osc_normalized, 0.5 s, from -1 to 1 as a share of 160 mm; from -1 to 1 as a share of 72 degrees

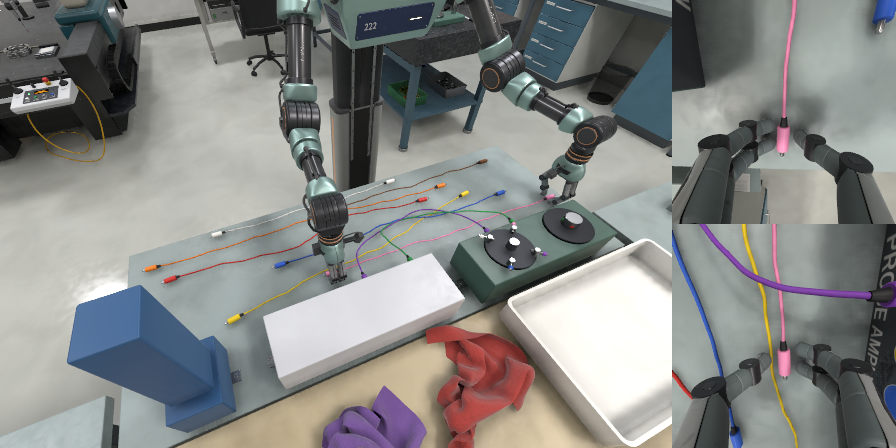R 530 -358 867, 0 0 -100, 100 -2 0, 25, tips 0 -22 146, 12 20 146, -12 20 147. L 543 391 867, 0 0 -100, -100 1 0, 19, tips 0 19 145, 12 -18 146, -12 -17 146. Base. Camera 945 -492 1571, -61 22 -76, 37 93 -3

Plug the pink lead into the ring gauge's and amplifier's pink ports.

[0.000, 0.000, 0.000, 0.000, 0.000, 0.000, 1.00, 0.000, 0.036, 0.002, 0.000, -0.044, 0.000, 0.000, -0.044, 0.000, 0.000, 0.000, 0.000, 0.000, 0.000, 0.000, 1.00, 0.000, -0.021, 0.001, 0.000, 0.035, 0.000, 0.000, 0.037, 0.001, 0.000, 0.000, 0.000]
